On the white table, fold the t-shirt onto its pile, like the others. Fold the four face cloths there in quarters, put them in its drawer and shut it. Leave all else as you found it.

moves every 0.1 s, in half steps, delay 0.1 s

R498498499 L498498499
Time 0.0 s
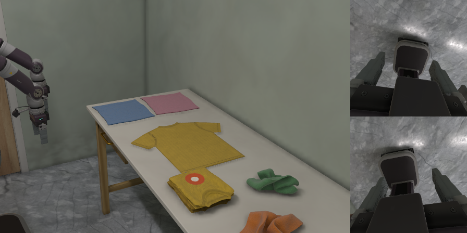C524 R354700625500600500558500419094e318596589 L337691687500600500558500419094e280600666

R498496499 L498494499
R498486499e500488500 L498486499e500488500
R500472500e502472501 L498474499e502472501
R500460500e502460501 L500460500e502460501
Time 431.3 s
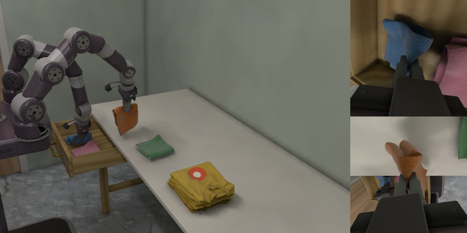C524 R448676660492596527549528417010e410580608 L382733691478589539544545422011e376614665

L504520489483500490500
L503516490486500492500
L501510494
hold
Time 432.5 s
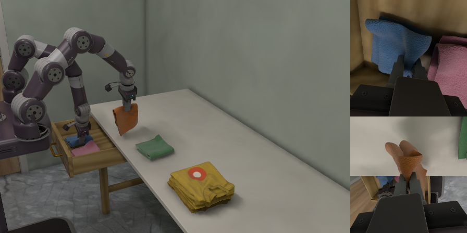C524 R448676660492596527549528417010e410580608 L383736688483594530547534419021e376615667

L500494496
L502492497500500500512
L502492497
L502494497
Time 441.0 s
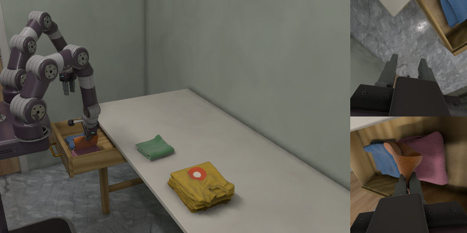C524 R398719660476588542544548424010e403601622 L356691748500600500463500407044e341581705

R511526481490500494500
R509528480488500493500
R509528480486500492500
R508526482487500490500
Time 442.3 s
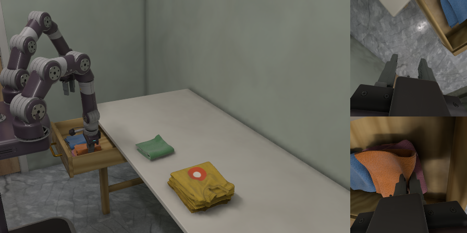C524 R402732652487596523548527416010e403608627 L356691748500600500463500407044e341581705

hold
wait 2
R497500496
hold
hold
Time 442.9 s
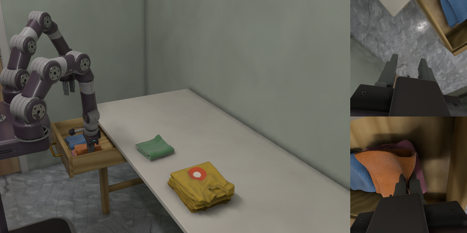C524 R402732652487597522548526416010e403609627 L356691748500600500463500407044e341581705

hold
R500498496500500500510
R501496494500500500514
R502494492
R501492494500500500512
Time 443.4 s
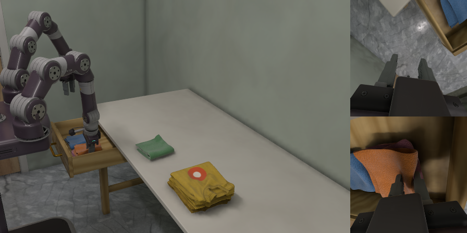C524 R402732652487597523548526416024e403608627 L356691748500600500463500407044e341581705

R501492494
R501492494500500500512
R501494494
R501492494
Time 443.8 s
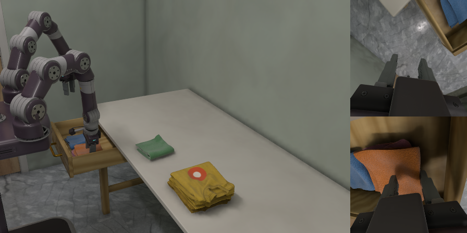C524 R403730651487597522548526416048e403607626 L356691748500600500463500407044e341581705

R503484490
R506474490
R507468488
R506464485
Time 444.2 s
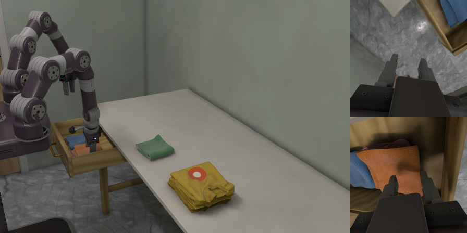C524 R404727649487597523548526416048e404602624 L356691748500600500463500407044e341581705

R505460487
R506458490
R508460490
R507462492
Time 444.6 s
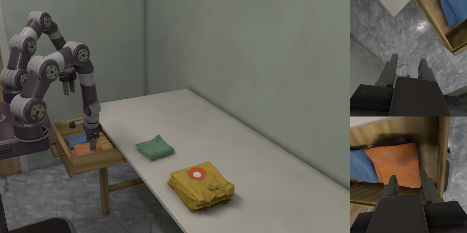C524 R405719647487596523548526416048e404596621 L356691748500600500463500407044e341581705

R506464494
R503470495
R503482495
hold
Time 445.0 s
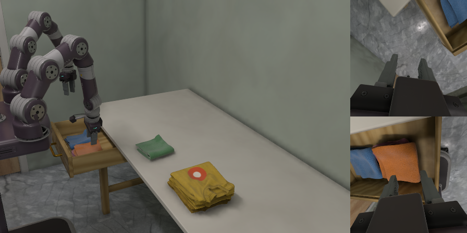C524 R407712646487597523548526416048e403589619 L356691748500600500463500407044e341581705

R499500497
hold
hold
hold
R511484488499500497500
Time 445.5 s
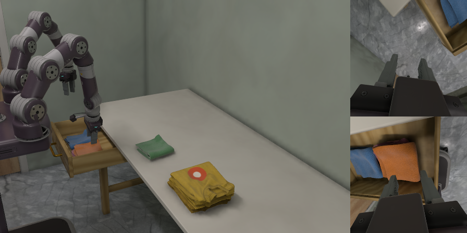C524 R407711646487597522548526416048e403588619 L356691748500600500463500407044e341581705

R525470480
R536462476498498499500
R540462474498498499503
R543462471
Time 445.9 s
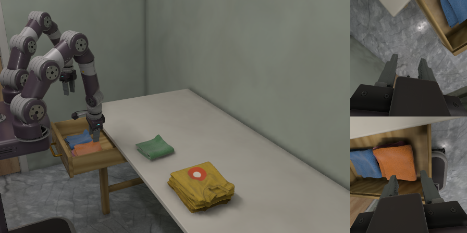C524 R411706643487597522549525416048e405584615 L356691748500600500463500407044e341581705

R547462469498500499500
R552464467497498498500
R560466467497498498500
R565472465497498498500
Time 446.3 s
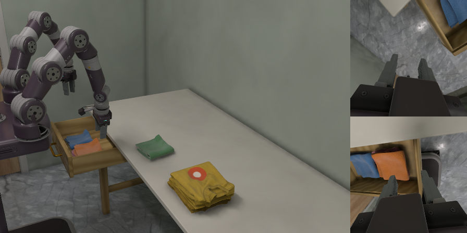C524 R421698638488597521550524417051e408578607 L356691748500600500463500407044e340581705

R570476465497498498500
R574480466497498498500
R578484463497498498503
R581490465497500498500
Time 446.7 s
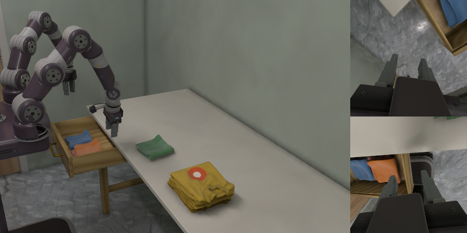C524 R438692630488598519551522417051e414578599 L356691748500600500463500407044e340581705

R583492466497500498500
R583494466496498495500
R583496466
R583500466497498498500
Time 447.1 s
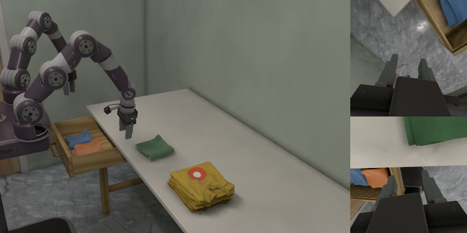C524 R455691623489598516552520417054e421582595 L356691748500600500463500407044e340581705

R581502469497498498500
R577506472497498496500
R573510476
R568516481497500496500
